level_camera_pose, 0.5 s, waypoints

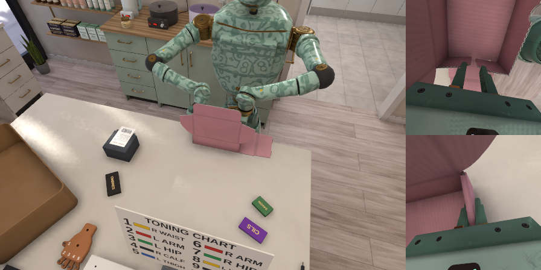R -43 912 800, -16 83 -54, -96 -1 27, 9. L 174 857 771, -1 100 0, 36 0 93, 29. Base. Camera 938, -1 76 65, 100 1 0
R489728450484583446404499527009 L544714443499600500536500593029 B500500500

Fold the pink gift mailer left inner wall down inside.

R489730450482581445404498527005 L562712444492600504516497599021
